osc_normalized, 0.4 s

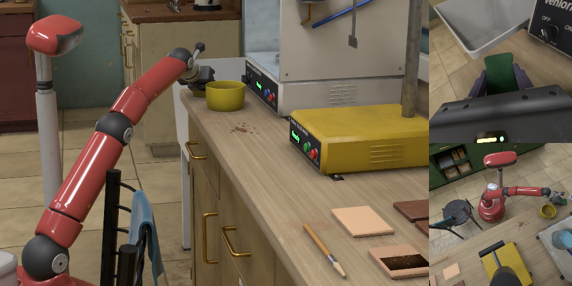R 23 774 906, -16 82 -54, 97 24 8, 53. Camera 1320 -1102 1436, -53 79 -30, 83 56 -1

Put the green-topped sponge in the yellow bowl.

[0.000, 0.000, 0.000, 0.000, 0.000, 0.000, 0.10]
